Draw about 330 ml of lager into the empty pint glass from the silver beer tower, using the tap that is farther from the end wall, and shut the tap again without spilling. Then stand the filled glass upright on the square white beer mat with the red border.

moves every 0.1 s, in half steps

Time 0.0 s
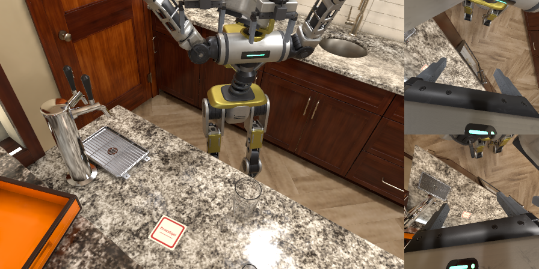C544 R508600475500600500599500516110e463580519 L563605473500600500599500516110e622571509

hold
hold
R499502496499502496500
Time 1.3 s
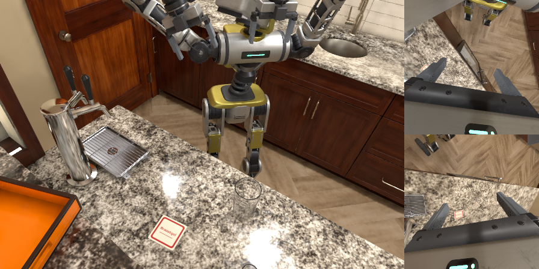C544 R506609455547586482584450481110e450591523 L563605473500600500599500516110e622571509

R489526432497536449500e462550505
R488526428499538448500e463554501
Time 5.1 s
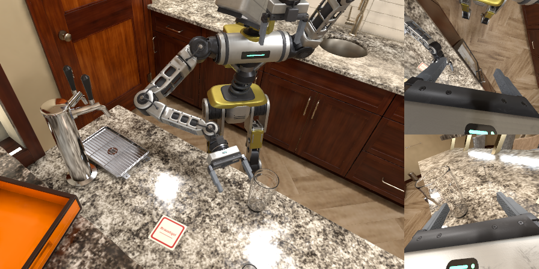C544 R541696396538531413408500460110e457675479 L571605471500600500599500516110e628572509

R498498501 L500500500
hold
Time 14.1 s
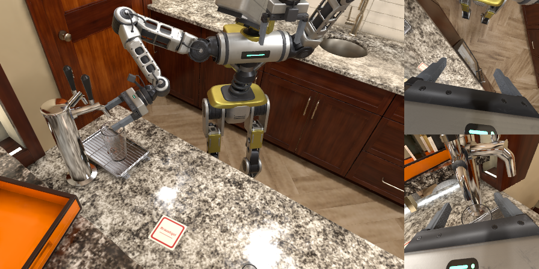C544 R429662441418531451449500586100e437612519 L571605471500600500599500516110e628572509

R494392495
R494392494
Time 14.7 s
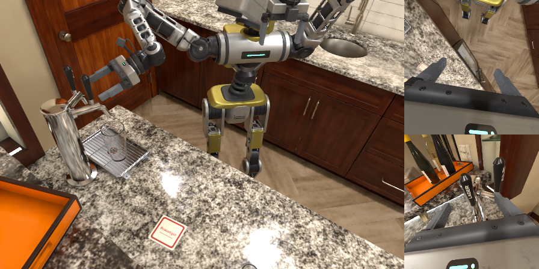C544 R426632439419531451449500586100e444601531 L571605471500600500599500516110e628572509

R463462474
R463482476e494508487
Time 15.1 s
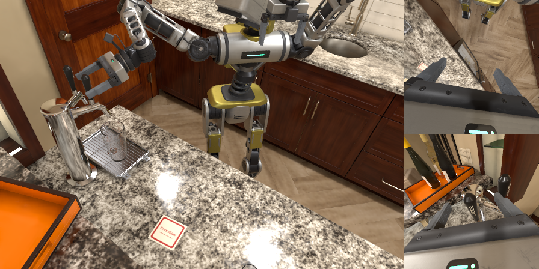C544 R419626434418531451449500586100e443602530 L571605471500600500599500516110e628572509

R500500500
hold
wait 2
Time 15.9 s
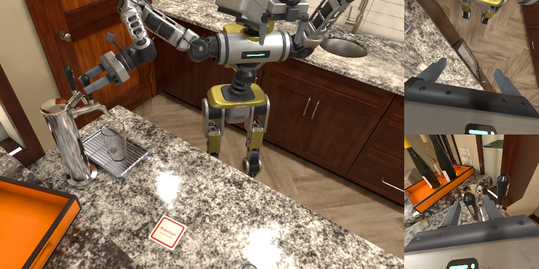C544 R419626435419531451448500586052e443602530 L571605471500600500599500516110e628572509

R500500500500500500460
R501500502500502500476
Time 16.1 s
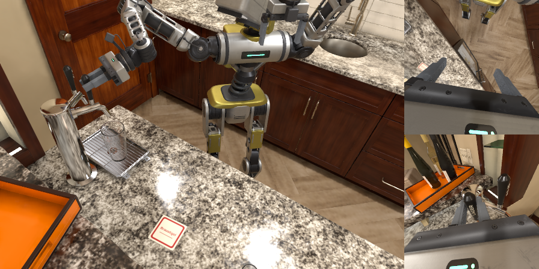C544 R419626434419531451448500586023e443602530 L571605471500600500599500516110e628572509

R509502508
R519502513
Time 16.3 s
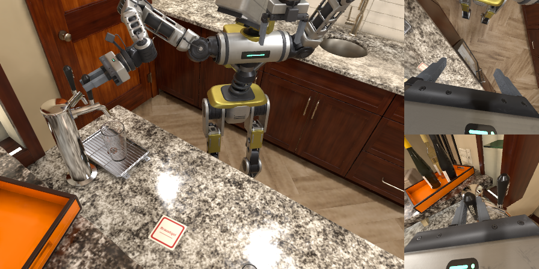C544 R420626435418530451449500586023e443602530 L571605471500600500599500516110e628572509

R532508522
R539514526
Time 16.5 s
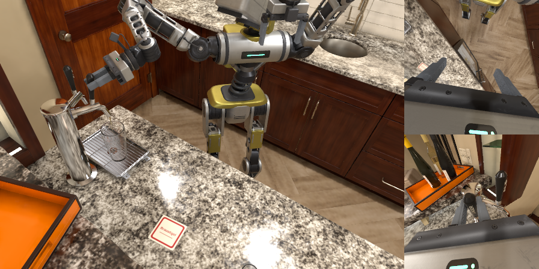C544 R423627437418530451449501586023e444601531 L571605471500600500599500516110e628572509

R539520524
R531520518
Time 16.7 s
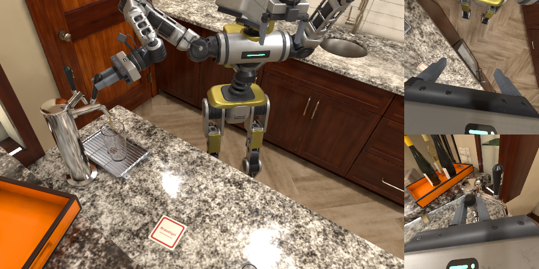C544 R428629440418530451449501586023e444601532 L571605471500600500599500516110e628572509

R516514510
R505506503
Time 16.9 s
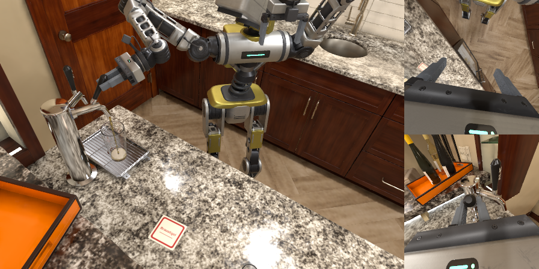C544 R429630441418530451449501586023e444601532 L571605471500600500599500516110e628572509

hold
hold
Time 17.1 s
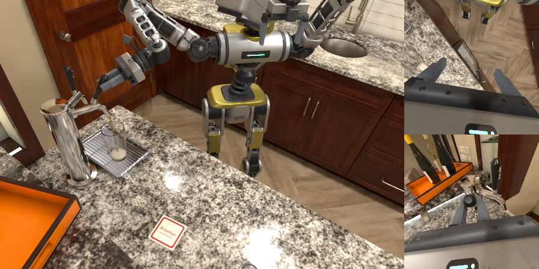C544 R430630441418530451449501586023e444601532 L571605471500600500599500516110e628572509

hold
hold
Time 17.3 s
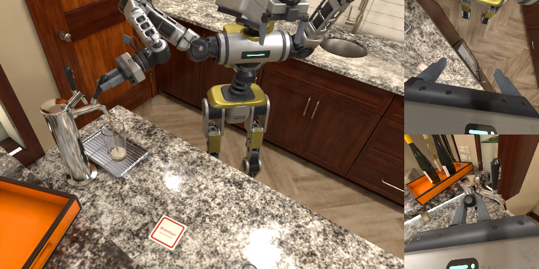C544 R430630441418530451449501586023e444601532 L571605471500600500599500516110e628572509

hold
hold
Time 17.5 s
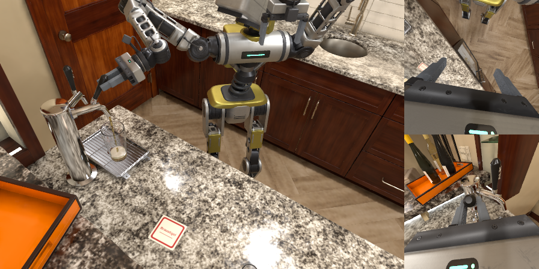C544 R430630441418530451449501586023e444601532 L571605471500600500599500516110e628572509

hold
hold
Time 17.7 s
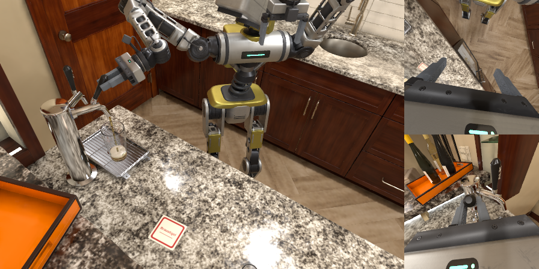C544 R430630441418530451449501586023e444601532 L571605471500600500599500516110e628572509

hold
hold
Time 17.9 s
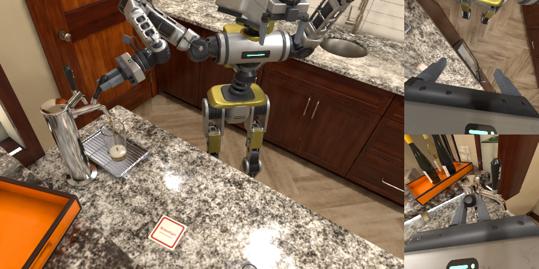C544 R430630441418530451449501586023e444601532 L571605471500600500599500516110e628572509

hold
hold
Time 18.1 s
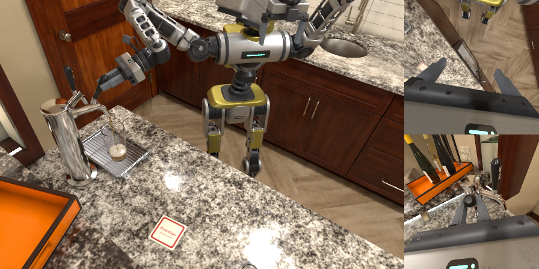C544 R430630441418530451449501586023e444601532 L571605471500600500599500516110e628572509

hold
hold
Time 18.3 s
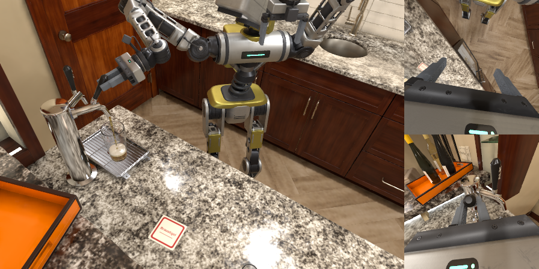C544 R430630441418530451449501586023e444601532 L571605471500600500599500516110e628572509

hold
hold
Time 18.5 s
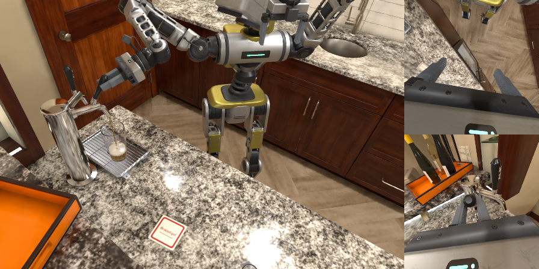C544 R430630441418530451449501586023e444601532 L571605471500600500599500516110e628572509

hold
hold
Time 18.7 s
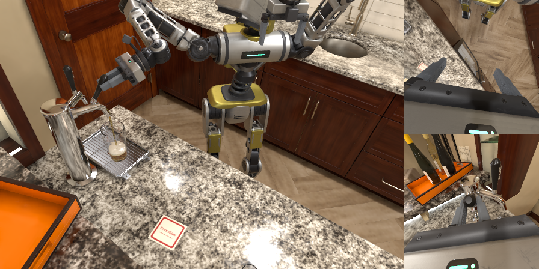C544 R430630441418530451449501586023e444601532 L571605471500600500599500516110e628572509

hold
hold
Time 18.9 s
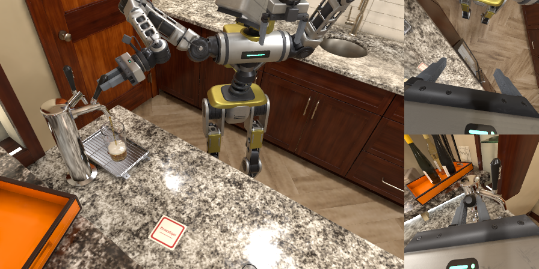C544 R430630441418530451449501586023e444601532 L571605471500600500599500516110e628572509

hold
hold
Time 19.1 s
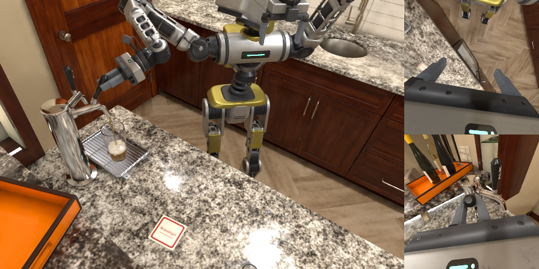C544 R430630441418530451449501586023e444601532 L571605471500600500599500516110e628572509

hold
hold
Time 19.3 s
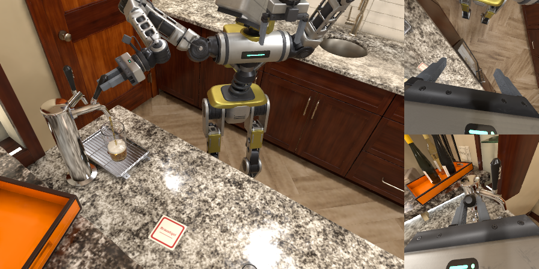C544 R430630441418530451449501586023e444601532 L571605471500600500599500516110e628572509

hold
hold
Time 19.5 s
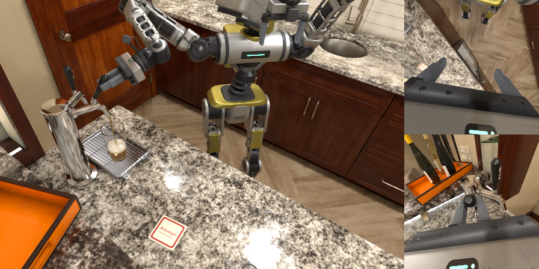C544 R430630441418530451449501586023e444601532 L571605471500600500599500516110e628572509

hold
hold
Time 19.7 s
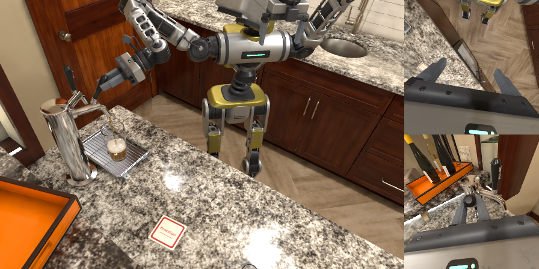C544 R430630441418530451449501586023e444601532 L571605471500600500599500516110e628572509

hold
hold
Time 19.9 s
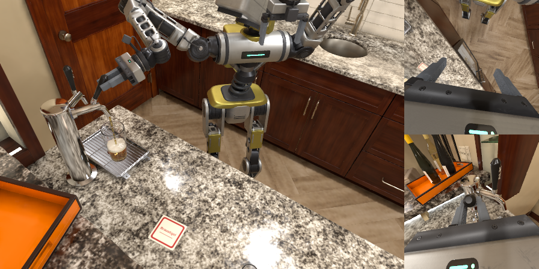C544 R430630441418530451449501586023e444601532 L571605471500600500599500516110e628572509

hold
hold
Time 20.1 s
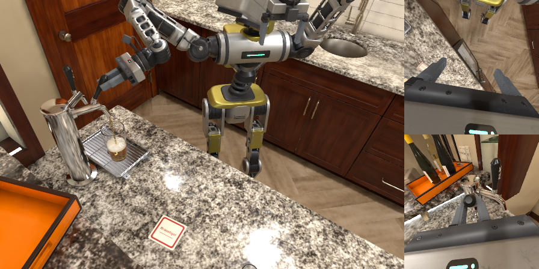C544 R430630441418530451449501586023e444601532 L571605471500600500599500516110e628572509

hold
hold
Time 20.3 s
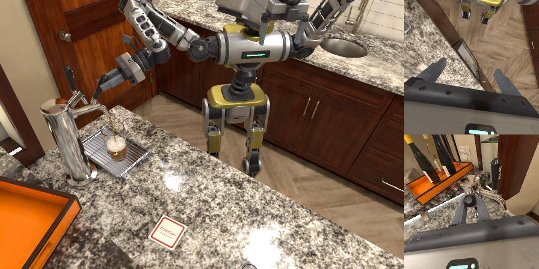C544 R430630441418530451449501586023e444601532 L571605471500600500599500516110e628572509

hold
hold
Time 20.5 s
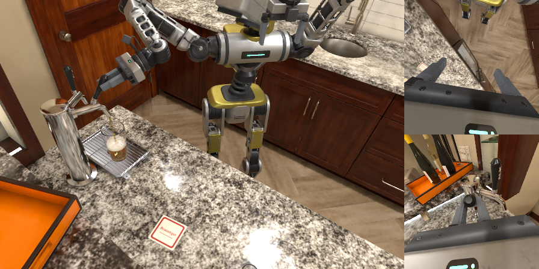C544 R430630441418531451449501586023e444601532 L571605471500600500599500516110e628572509

hold
hold
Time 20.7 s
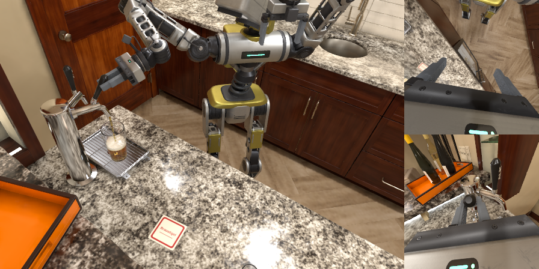C544 R430630441418531451449501586023e444601532 L571605471500600500599500516110e628572509

hold
hold
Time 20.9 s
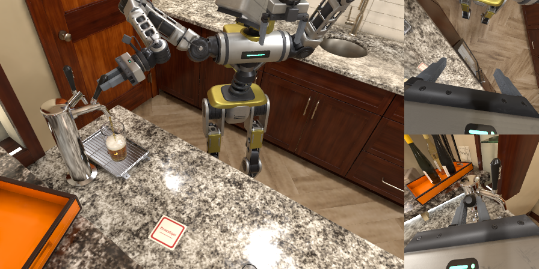C544 R430630441418531451449501586023e444601532 L571605471500600500599500516110e628572509

hold
hold
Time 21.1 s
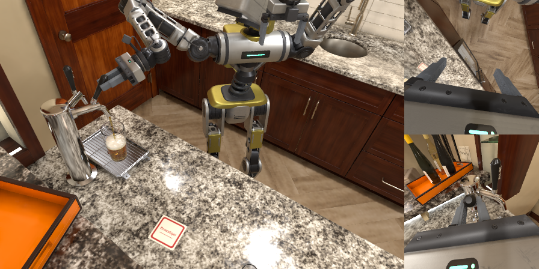C544 R430630441418531451449501586023e444601532 L571605471500600500599500516110e628572509

hold
hold
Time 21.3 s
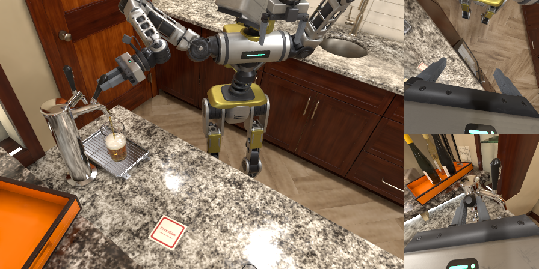C544 R430630441418531451449501586023e444601532 L571605471500600500599500516110e628572509

hold
hold
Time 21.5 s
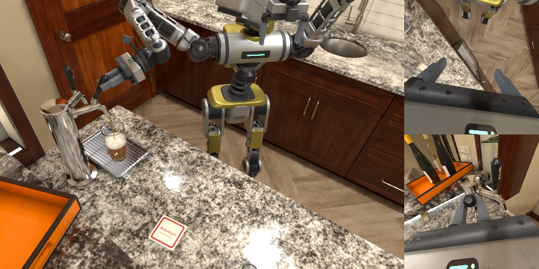C544 R430630441418531451449501586023e444601532 L571605471500600500599500516110e628572509

hold
hold
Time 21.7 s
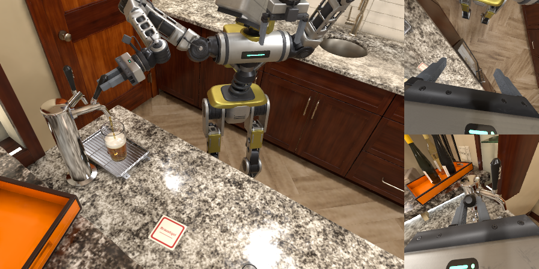C544 R430630441418531451449501586023e444601532 L571605471500600500599500516110e628572509

hold
hold
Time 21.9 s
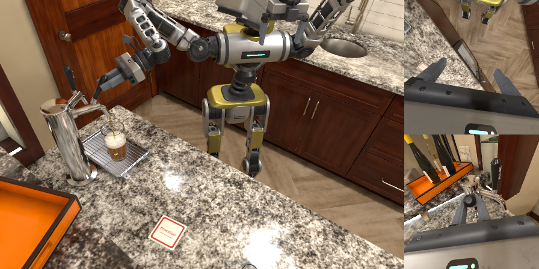C544 R430630441418531451449501586023e444601532 L571605471500600500599500516110e628572509

hold
hold
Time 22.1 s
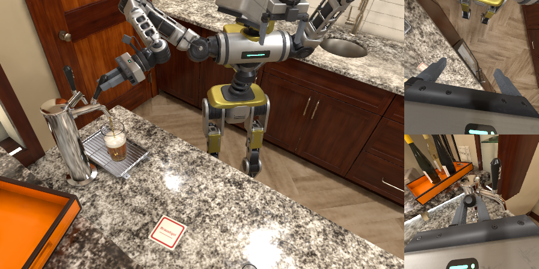C544 R430630441418531451449501586023e444601532 L571605471500600500599500516110e628572509

hold
hold
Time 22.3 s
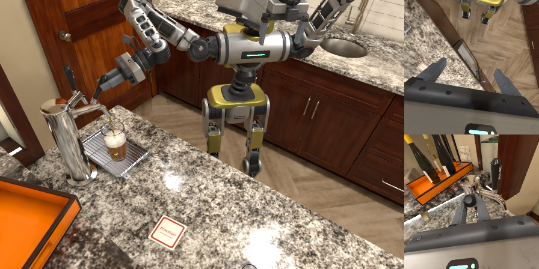C544 R430630441418531451449501586023e444601532 L571605471500600500599500516110e628572509

hold
hold
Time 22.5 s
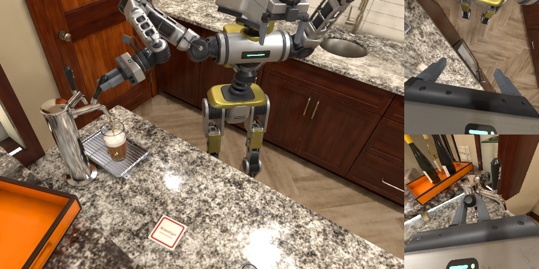C544 R430630441418531451449501586023e444601532 L571605471500600500599500516110e628572509

hold
hold
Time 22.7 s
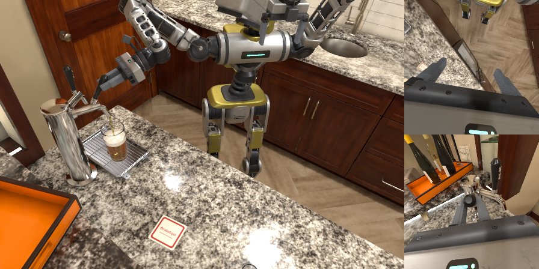C544 R430630441418531451449501586023e444601532 L571605471500600500599500516110e628572509

hold
R497500499
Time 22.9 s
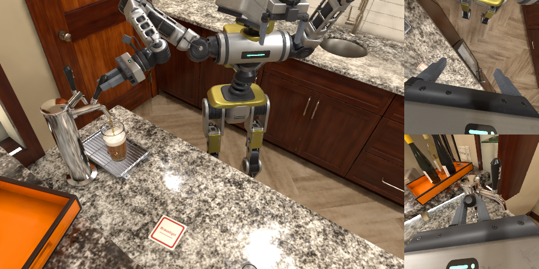C544 R430630441418531451449501586023e444601532 L571605471500600500599500516110e628572509

R492496496
R484490490
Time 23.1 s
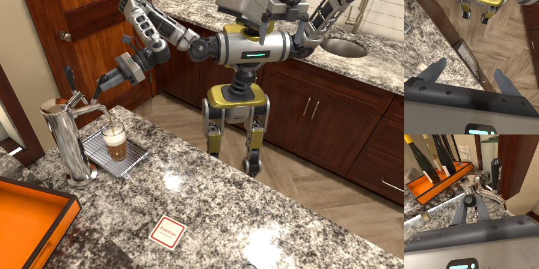C544 R430630441418531451449500586023e444601532 L571605471500600500599500516110e628572509

R472484484
R464484478
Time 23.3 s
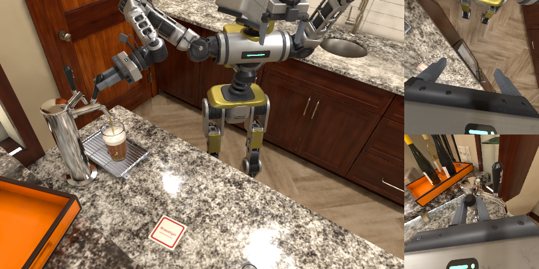C544 R427628439418531451449500586023e444601532 L571605471500600500599500516110e628572509

R461488476
R464492480
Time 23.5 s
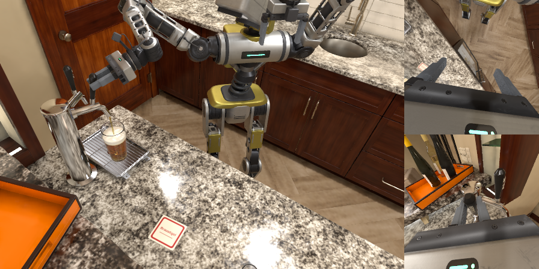C544 R423627437418531451449500586023e444601531 L571605471500600500599500516110e628572509

R472496485
R482498491
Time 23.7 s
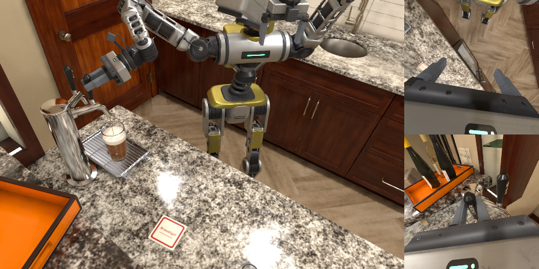C544 R420626435418531451449500586023e443602530 L571605471500600500599500516110e628572509

R491500497
hold
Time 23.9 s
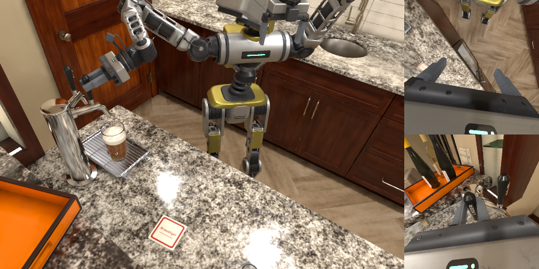C544 R419626435418531451449500586022e443602530 L571605471500600500599500516110e628572509

hold
R493500498500500500540
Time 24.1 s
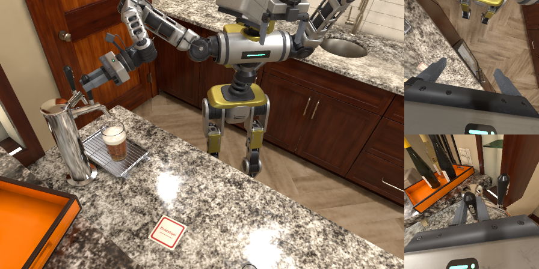C544 R419626435418531451449500586022e443602530 L571605471500600500599500516110e628572509

R496500499500500500540
R498500501500500500540
